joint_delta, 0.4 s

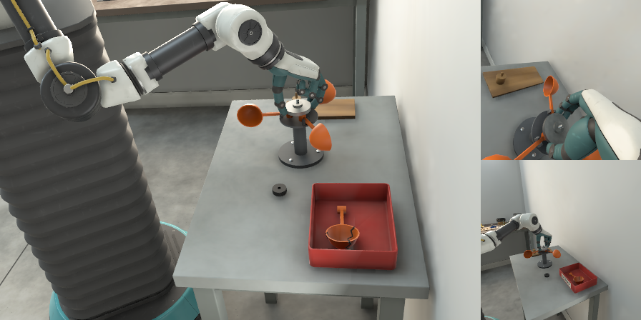R joints 5 34 101 30 -67 7, 472 -399 128, 0 0 -100, 100 0 0, 48, tips 15 13 125, 24 77 126, 6 76 125, -10 43 56, -22 42 51. Torso joints 451. Base. Camera 112 -1187 635, 22 78 -59, 93 -35 -13

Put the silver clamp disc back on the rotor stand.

R501510511510490504520t500491500i500512500m500512500r500498503l500499502 B500500500
